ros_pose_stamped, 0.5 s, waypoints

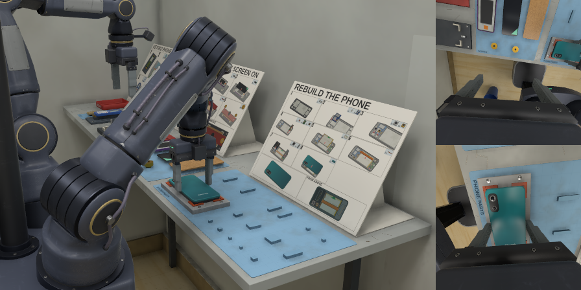R 419 61 35, 0 0 -100, 100 -6 0, 76. L 355 346 241, 0 0 -100, 0 -100 0, 110. Base. Camera -146 -949 515, 51 80 -31, 85 -53 0
right_pose: {position: {x: 0.4187, y: 0.0605, z: 0.0354}, orientation: {x: 0.729, y: 0.684, z: 0.002, w: 0.001}}
right_gripper: {position: 0.0762}
left_pose: {position: {x: 0.3553, y: 0.3458, z: 0.2409}, orientation: {x: 1.000, y: 0.000, z: -0.001, w: 0.000}}
left_gripper: {position: 0.1100}
base: {forward: 0.0000, left: 0.0000, turn_left: 0.000}

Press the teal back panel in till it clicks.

right_pose: {position: {x: 0.4190, y: 0.0601, z: 0.0259}, orientation: {x: 0.729, y: 0.685, z: 0.002, w: 0.001}}
right_gripper: {position: 0.0412}
left_pose: {position: {x: 0.3551, y: 0.3457, z: 0.2409}, orientation: {x: 1.000, y: 0.000, z: 0.000, w: 0.000}}
base: {forward: 0.0001, left: 0.0002, turn_left: 0.000}
